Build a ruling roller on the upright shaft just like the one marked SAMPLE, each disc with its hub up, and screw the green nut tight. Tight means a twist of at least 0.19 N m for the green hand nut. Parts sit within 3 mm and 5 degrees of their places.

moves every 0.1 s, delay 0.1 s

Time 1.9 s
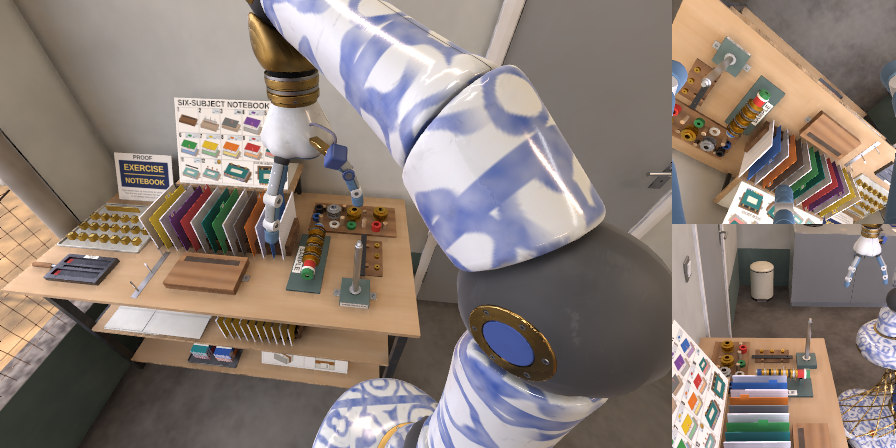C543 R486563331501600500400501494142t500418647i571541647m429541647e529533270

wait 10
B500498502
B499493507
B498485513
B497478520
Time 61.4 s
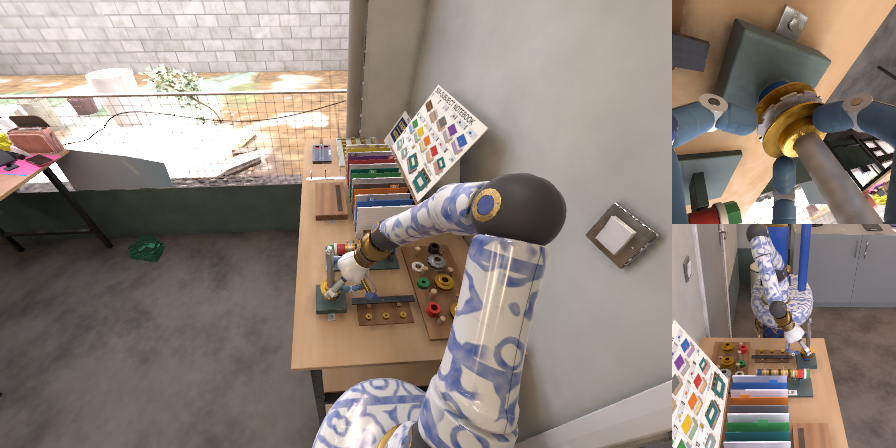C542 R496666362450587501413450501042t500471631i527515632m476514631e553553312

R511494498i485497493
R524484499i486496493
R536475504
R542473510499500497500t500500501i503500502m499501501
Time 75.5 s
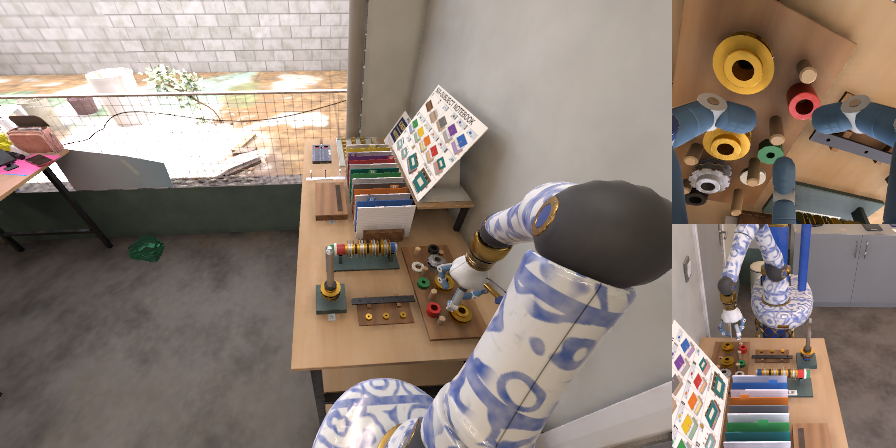C543 R579659349494600500400494503043t500470633i526515633m474515632e557542292

R520528496500500495500
R507521499
R502511499
R500502500
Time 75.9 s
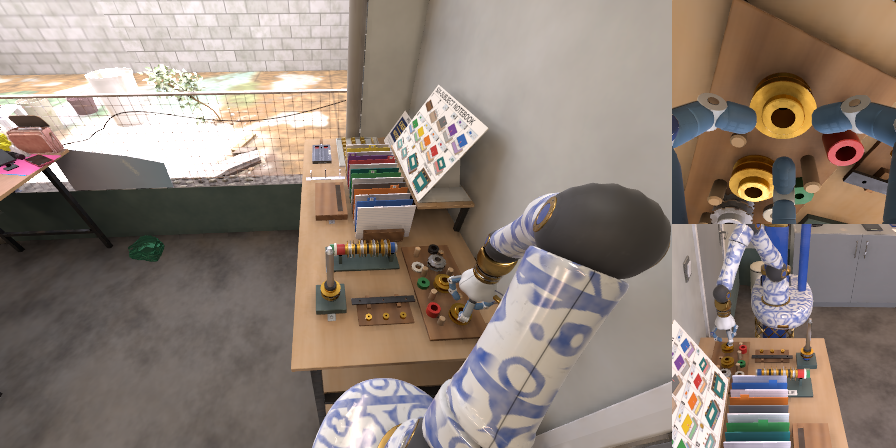C543 R586668347499600500400499503043t500470633i526515633m474515632e562546297

R499500500500500499500
hold
hold
R500506500
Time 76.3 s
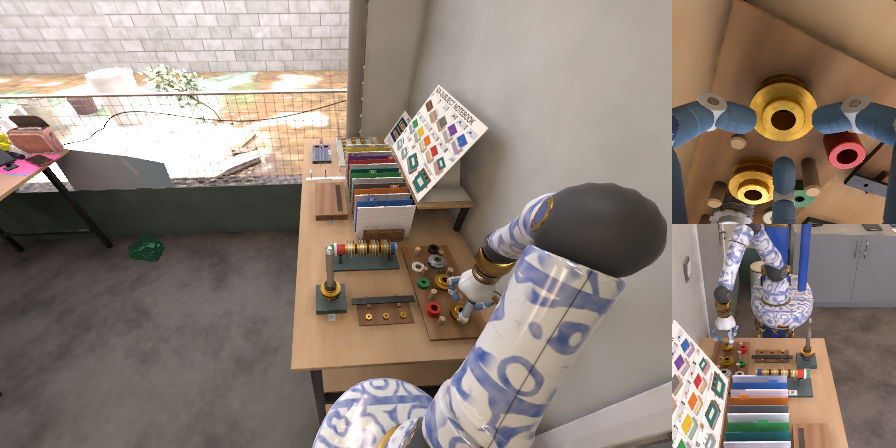C543 R586669347500600500400500503043t500470633i526515633m474515632e562546297

R501512500
R500515500
R500513500
R500508500
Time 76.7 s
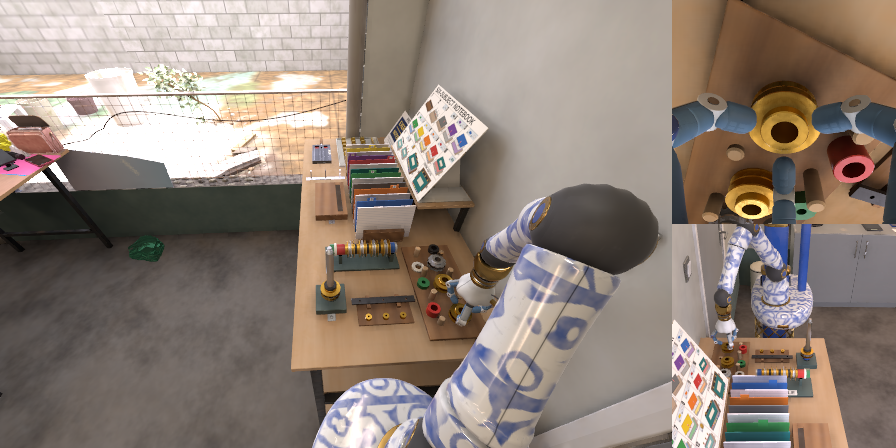C543 R586673347500600500400500503043t500470633i526515633m474515632e564548299

R500503500
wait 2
Rt500506500i495497500m504497500
Ri491495500m509495500
hold
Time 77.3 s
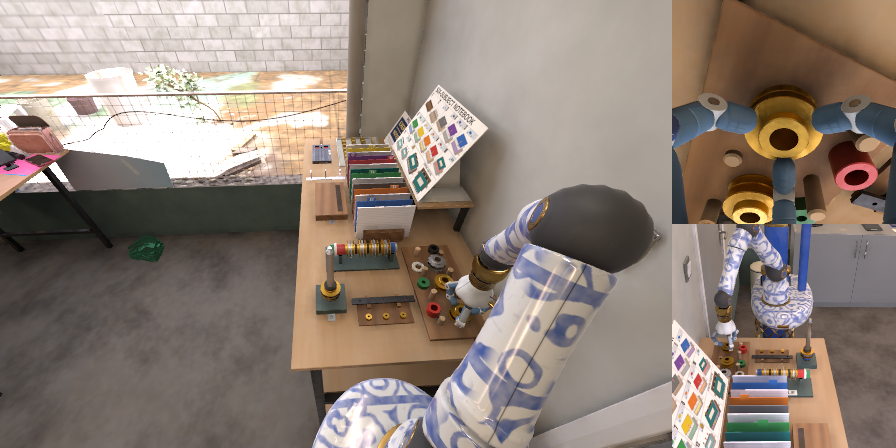C543 R586675347500600500400500503041t500472632i525514632m475514632e564549301

Rt500503500i496498500m501499500
Rt500498500i499500499m501500499
R501501500t500502498i494497496m506497496
Rt500505497i490494494m512494494
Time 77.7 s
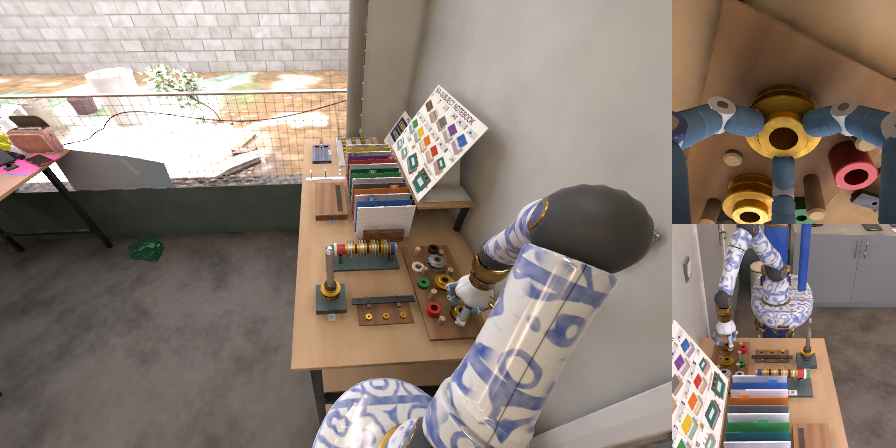C543 R586675347500600500400500503032t500475632i520512633m478512633e564549301

Rt500508496i487493492m514493492
hold
Rm512494493
hold
R500500500
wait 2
R500496500
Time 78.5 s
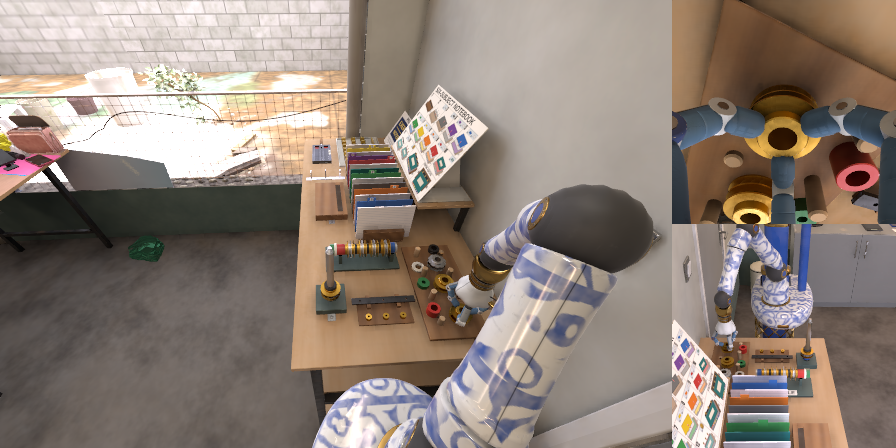C543 R586675347500600500400500503029t500476632i520510632m480511632e564549301

R500488500
R499475500
R497462500
R492452501
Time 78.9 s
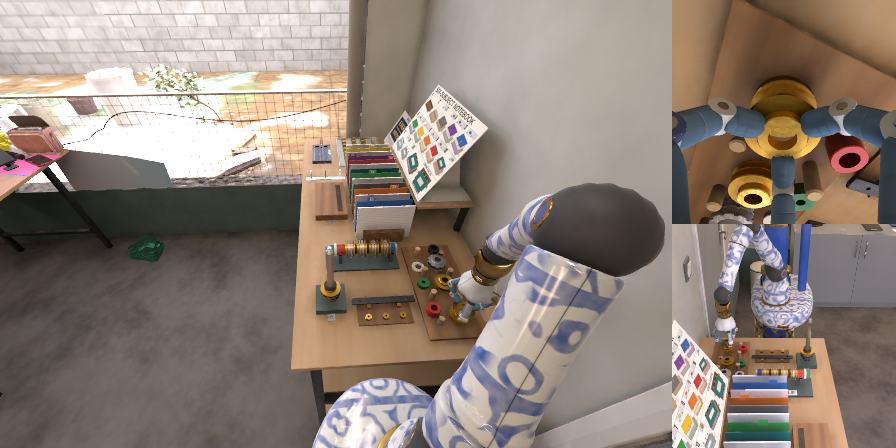C543 R586668347500600500400500503029t500476632i520510632m480511632e563547298

R485449502
R477451504
R469456505
R462462506
